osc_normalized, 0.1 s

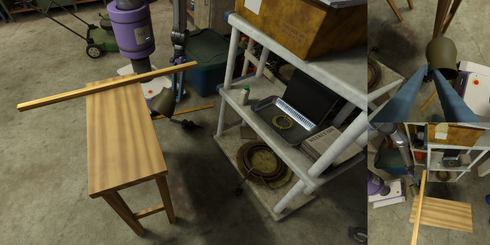R 597 -75 420, 4 -17 -99, -99 -17 -1, 6. Camera 1433 -682 1351, -52 40 -76, 65 76 -4

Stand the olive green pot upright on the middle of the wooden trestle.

[-0.057, -0.010, 0.120, 0.099, 0.005, -0.070, 1.00]
